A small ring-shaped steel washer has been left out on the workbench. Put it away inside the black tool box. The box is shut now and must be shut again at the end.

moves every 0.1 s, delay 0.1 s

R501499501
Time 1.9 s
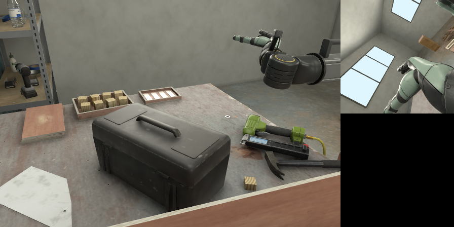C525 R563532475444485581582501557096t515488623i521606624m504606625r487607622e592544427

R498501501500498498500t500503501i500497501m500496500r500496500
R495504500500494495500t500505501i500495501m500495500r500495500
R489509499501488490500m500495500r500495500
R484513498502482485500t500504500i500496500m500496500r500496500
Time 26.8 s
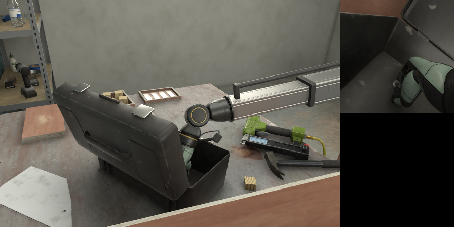C525 R506636416500600500438500422010t516529608i518562609m506545564r490542557e545581445

R500497501t500500501i500499500
Rt500499500i500501500
R501496501
R501487501t500498500i500502500
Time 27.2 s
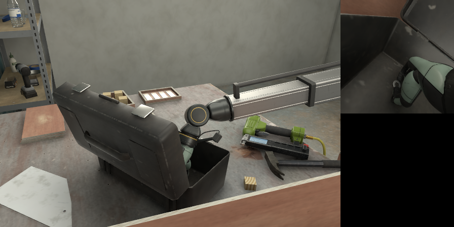C525 R505635416500600500438500422010t516528608i518562609m506545564r490542557e544580445

R501475502t500496500i499506499m500499505r500499504
R501458503t500494499i499507499m500499507r500499505
R501446505498500501500t500496499m500499507r500499505
R499437509495500504500t500499499m500500505r500499505
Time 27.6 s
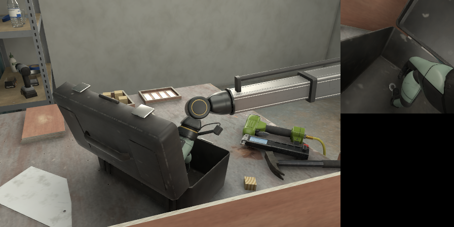C525 R506627417500600500438500422018t517523607i517569608m506543570r490541561e545575445

R498433514492500506500r500499504
R495432520489500509500m500500502
R494434524486500511500
R494442524486500511500r500500501
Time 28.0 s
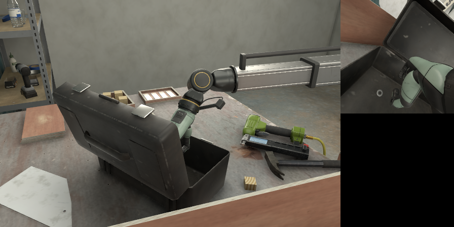C525 R504606421493599491438489422019t517523606i517570608m506543574r490540565e547559451

R495453520488500509500
R497469513492500506500
R498484507
hold
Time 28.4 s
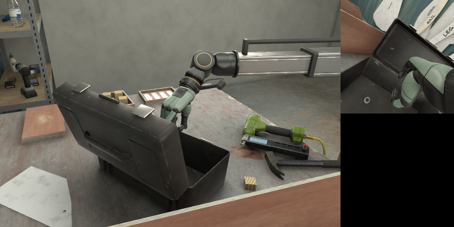C525 R502592426484596479440474424018t517523606i517570608m506543574r490540566e549550461

R500498502
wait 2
Rt500500501i500501502m500500501
Rt501495508i499508510m499501511r500499505
Rt502482516i501521516m498512532r500501524
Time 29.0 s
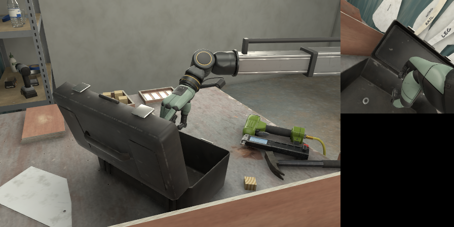C525 R502591426483596478440472425019t517523606i517570608m506543574r490540566e550550463

Rt499472515i502527513m498541546r498527550
Rt500472508i504522506m499554538r497554549
Rt499482501i504511501m500544517r497563527
Rt498492499i503506499m500527502r500535507
